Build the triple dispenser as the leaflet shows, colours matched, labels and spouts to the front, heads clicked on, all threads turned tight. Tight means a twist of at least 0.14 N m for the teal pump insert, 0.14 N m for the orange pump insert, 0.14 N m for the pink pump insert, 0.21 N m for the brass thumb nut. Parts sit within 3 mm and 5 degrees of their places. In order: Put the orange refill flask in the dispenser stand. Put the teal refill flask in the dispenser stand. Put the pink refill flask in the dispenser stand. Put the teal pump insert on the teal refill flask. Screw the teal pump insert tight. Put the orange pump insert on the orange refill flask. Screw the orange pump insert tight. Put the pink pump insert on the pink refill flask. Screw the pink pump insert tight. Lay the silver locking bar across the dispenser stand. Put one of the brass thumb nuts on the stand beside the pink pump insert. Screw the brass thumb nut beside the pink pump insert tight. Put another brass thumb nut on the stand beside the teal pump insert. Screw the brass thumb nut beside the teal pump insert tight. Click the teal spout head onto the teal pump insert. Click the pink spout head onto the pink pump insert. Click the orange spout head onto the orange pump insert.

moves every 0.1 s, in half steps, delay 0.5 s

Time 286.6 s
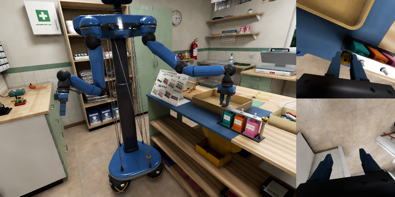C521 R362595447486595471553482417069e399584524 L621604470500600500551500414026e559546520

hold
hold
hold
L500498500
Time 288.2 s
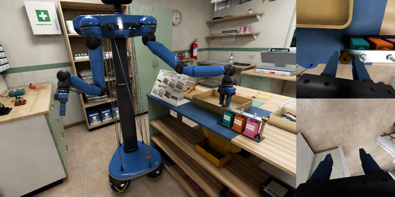C521 R362595447486595471553482417069e399584524 L621605470500600500556500417036e559546520

L498500501500394500500
L498500501500394500500
L500500500500394500500
L500498500500392500500
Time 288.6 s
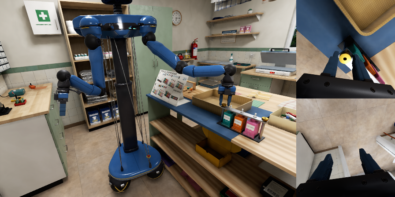C521 R362595447486595471553482417069e399584524 L621605470500600500599500485036e559546520

L500498500500392500500
L500500500500392500500
L500500500500394500500
L500500500500394500500
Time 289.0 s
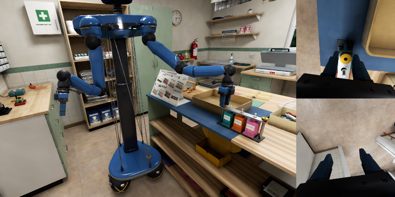C521 R362595447486595471553482417069e399584524 L621605470500600500579500562036e559546520

L500498500500392500500
L500498500500392500500
L501500502500392500500
L501500502499392498500
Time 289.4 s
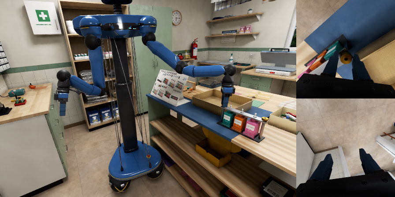C521 R362595447486595471553482417069e399584524 L621605470500600500508500600036e559546520

L498500501499392498500
L498500501500394500500
L500498500500394500500
L500498500500392500500
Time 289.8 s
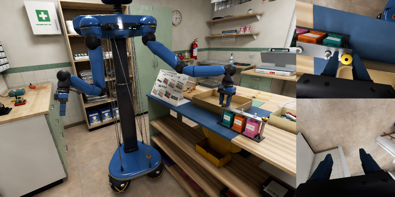C521 R362595447486595471553482417069e399584524 L621605470500600500432499574036e559546520

L500500500500400500500
L500500500500438500500
hold
hold
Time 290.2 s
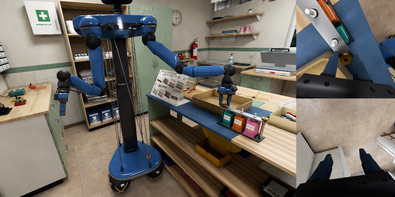C521 R362595447486595471553482417069e399584524 L621605470500600500400500501036e559546520

L500500500500500500484
hold
hold
hold
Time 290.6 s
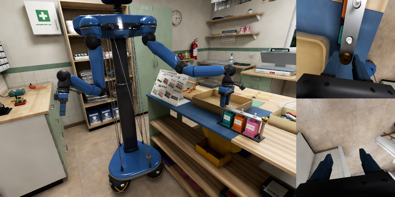C521 R362595447486595471553482417069e399584524 L621605470500600500416500445036e559546520

hold
hold
hold
L500498500500500500493
L500498500500500500504
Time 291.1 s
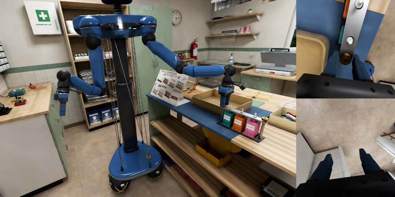C521 R362595447486595471553482417069e399584524 L621605470500600500417500445027e559546520

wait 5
L501500502500546500500
L501502502500592500500
L501502502500606500500
L501502502498606501500
L501502502498608501500
L502502501500608500500
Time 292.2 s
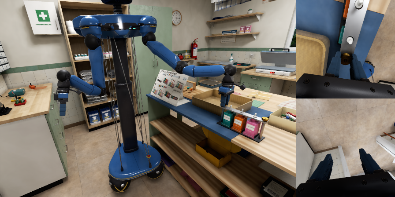C521 R362595447486595471553482417069e399584524 L621605470500600500410500457026e559546520

L502502501500608500500
L502502501500608500500
L504502501500606500500
L504502499500606500500
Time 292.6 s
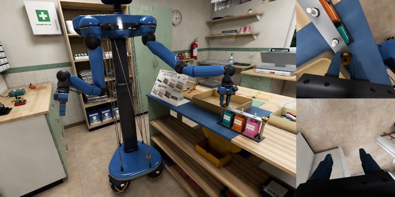C521 R362595447486595471553482417069e398584524 L621605470500600500407500537026e559546520

L504502499500608500500
L506502498499608498500
L506502498499606498500
L506502498500608500500
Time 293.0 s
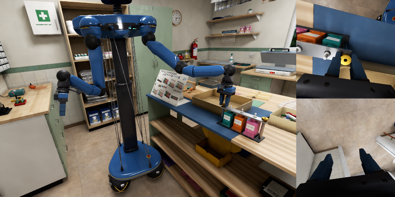C521 R362595447486595471553482417069e399584524 L620605470500600500464500593026e559546520

L505502497500608500500
L505502497498608499500
L505502497498608499500
L503502495500608500500
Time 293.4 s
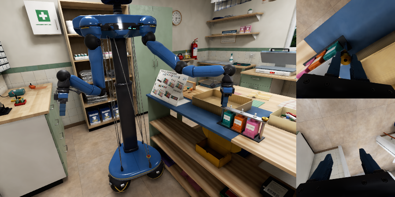C521 R362595447486595471553482417069e399584524 L620605470500600500543500590026e559546520

L503502495500608500500
L503502495498606501500
L501502496498608501500
L501502496498608501500
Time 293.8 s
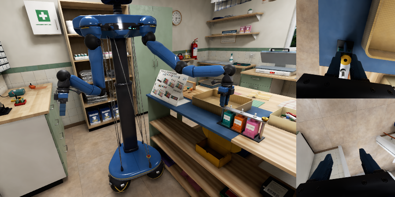C521 R362595447486595471553482417069e399584524 L621605471500600500596500529026e559546520

L501502496498608501500
L499502496500608500500
L499502496500608500500
L499502496500608500500
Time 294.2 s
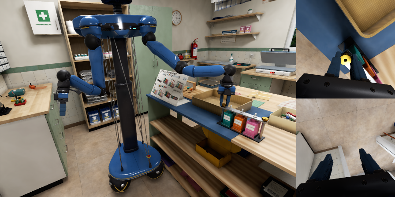C521 R362595447486595471553482417069e399584524 L621605471500600500587500450026e559546520

L497502497500606500500
L498502499500600500510
L498502499500562500500
L498502499500520500500
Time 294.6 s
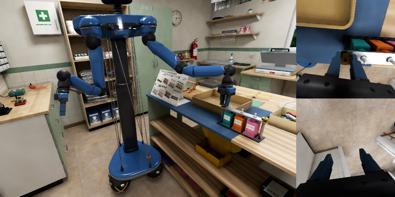C521 R362595447486595471553482417069e399584524 L621605470500600500522500402026e559546520

hold
L498502501500500500500
L500500500
L500498500500492500500
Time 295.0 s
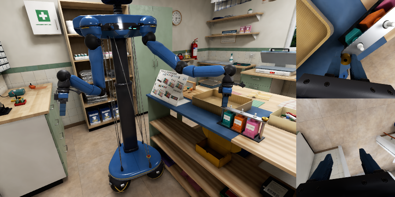C521 R362595447486595471553482417069e399584524 L621605470500600500456500410026e559546520

L500498500500454500500
L500498500500414500500
L500498500500396500500
L500498500500394500500
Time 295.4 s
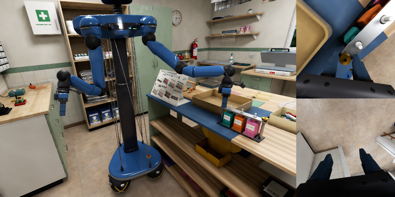C521 R362595447486595471553482417069e398584524 L621605470500600500455500411036e558546520

L500498500500394500500
L501498502500392500500
L501498502500392500500
L500500500500392500500
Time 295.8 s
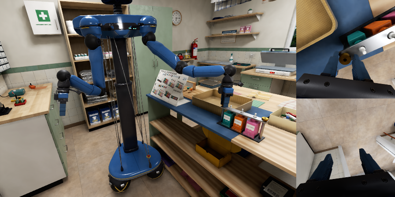C521 R362595447486595471553482417069e399584524 L621605470500600500508500400036e559546520

L500500500500392500500
L498500501500394500500
L498500501500394500500
L500500500500392500500
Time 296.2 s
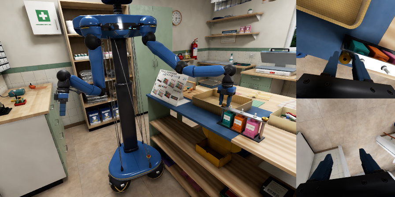C521 R362595447486595471553482417069e399584524 L621605470500600500578500438036e559546520

L500498500500392500500
L500498500500392500500
L500500500500392500500
L500500500500394500500
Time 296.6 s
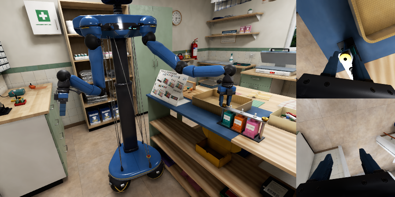C521 R362595447486595471553482417069e399584524 L621605470500600500599500515036e559546520

L501500502500394500500
L501500502500392500500
L500498500500392500500
L500498500500392500500
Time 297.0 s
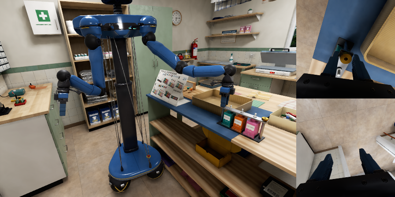C521 R362595447486595471553482417069e399584524 L621605470500600500556500583036e559546520

L498500501500392500500
L500500500500392500500
L500500500499394498500
L500498500499394498500
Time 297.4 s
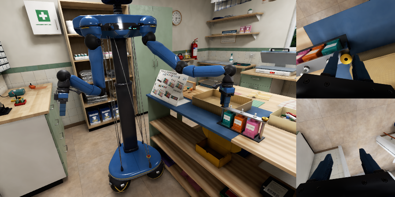C521 R362595447486595471553482417069e399584524 L621605470500600500477500597036e559546520

L498500501500392500500
L500498500500392500500
L500500500500394500500
L500500500500402500500
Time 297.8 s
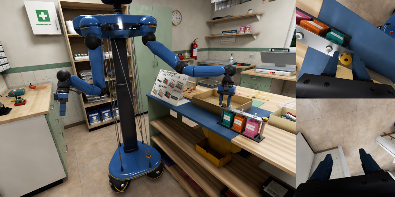C521 R362595447486595471553482417069e399584524 L621605470500600500413500550036e559546520

L500500500500438500500
L500498500500478500500
hold
L501500502500500500484
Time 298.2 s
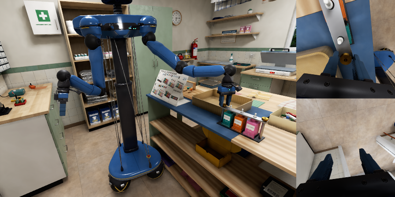C521 R362595447486595471553482417069e399584524 L621605470500600500405500470036e559546520

L501500502
hold
hold
hold
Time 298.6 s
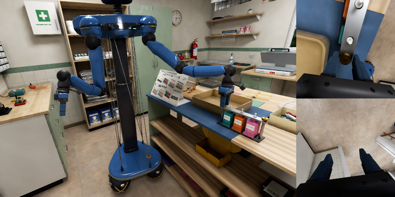C521 R362595447486595471553482417069e399584524 L621605470500600500417500445036e559546520

hold
hold
L500500500499500498493
L500500500499500498504
hold
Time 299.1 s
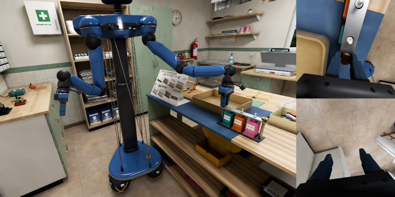C521 R362595447486595471553482417069e399584524 L621605470500600500416500445026e559546520

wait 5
L500500500500546500500
L500502500500592500500
L500502500500606500500
L500502500500606500500
L502502501500608500500
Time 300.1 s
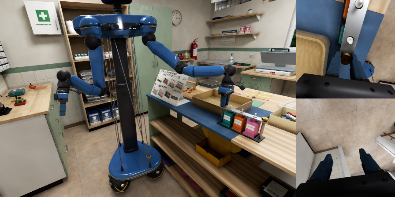C521 R362595447486595471553482417069e399584524 L621605470500600500417500445026e559546520

L502502501500608500500
L502502501500608500500
L502502499500608500500
L504502499500606500500
